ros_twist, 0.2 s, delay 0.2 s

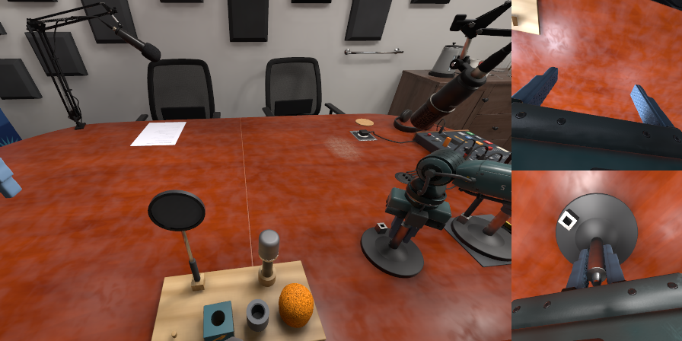R 437 -402 72, 0 0 -100, -56 -83 0, 21. L 401 399 314, 0 0 -100, 0 100 0, 110. Base. Camera 116 -8 527, 81 -7 -58, -9 -100 0

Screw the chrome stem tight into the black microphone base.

right_twist: {linear: {x: 0.001, y: 0.002, z: -0.001}, angular: {x: -0.01, y: 0.02, z: -2.10}}
right_gripper: {position: 0.000}
left_twist: {linear: {x: 0.000, y: 0.000, z: 0.000}, angular: {x: 0.00, y: 0.00, z: 0.00}}
left_gripper: {position: 0.110}
cmd_vel: {linear: {x: 0.000, y: 0.000}, angular: {z: 0.00}}
